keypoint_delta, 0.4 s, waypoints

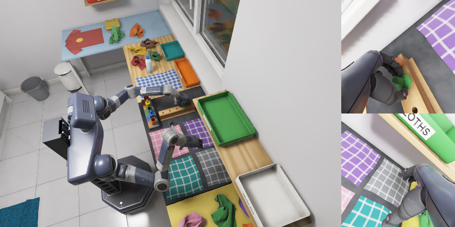R 54 1066 497, 0 100 0, 96 0 29, 96, tips 15 -12 123, 21 106 124, 4 106 125, -13 107 122, -28 104 102. L 34 1254 941, 0 100 0, -96 0 -30, 33, tips 15 -22 124, 24 -71 125, 6 -71 125, -10 -40 66, -22 -39 59. Base. Camera 1338, -5 82 57, 100 6 0

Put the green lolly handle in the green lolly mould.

R500500500 L500501500513499503487500495t500494500i500509500m500509500r500500500l500500500 B500500500
